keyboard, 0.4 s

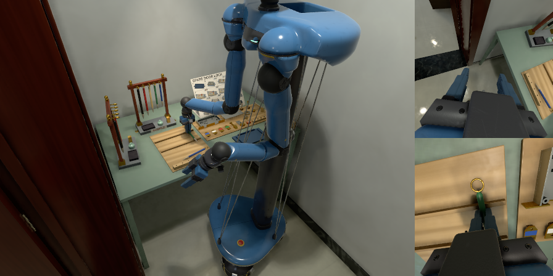R -142 1017 1399, 0 100 0, 86 0 50, 10. L -100 788 737, -66 75 9, 0 -11 99, 62. Base. Camera 1851, -1 61 79, 100 1 0

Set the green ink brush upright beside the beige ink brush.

R> a13 r30 s1 q2 j3 x10 L> x1
